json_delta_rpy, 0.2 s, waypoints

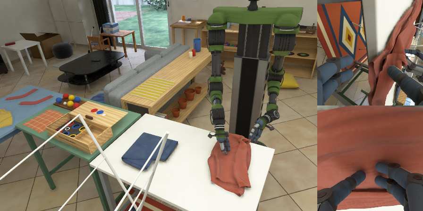R 621 71 805, 0 34 -94, -99 -15 -6, 14, tips 0 -16 146, 12 17 147, -12 14 146. L 404 172 790, 81 -27 -53, 50 -16 85, 52, tips 0 35 145, 12 -34 147, -12 -34 146. Base. Camera 1736 401 1852, -69 -50 -52, -54 84 -9

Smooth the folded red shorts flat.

{"right": {"position": {"x": -0.9, "y": -0.8, "z": 7.1}, "rotation": {"roll": 0.1, "pitch": 0.1, "yaw": 0.0}, "grip": 0.14, "thumb": {"thumb_x": 0.0, "thumb_y": 0.4, "thumb_z": 0.4}, "index": {"index_x": 0.0, "index_y": 6.4, "index_z": 1.7}, "middle": {"middle_x": 0.0, "middle_y": 0.3, "middle_z": 0.1}}, "left": {"position": {"x": -0.2, "y": 0.0, "z": 0.1}, "thumb": {"thumb_x": 0.0, "thumb_y": -0.5, "thumb_z": 0.0}, "index": {"index_x": 0.0, "index_y": 0.2, "index_z": -0.1}, "middle": {"middle_x": 0.0, "middle_y": -0.4, "middle_z": -0.1}}, "base": {"forward": -0.1, "left": 0.0, "turn_left": 0.0}}
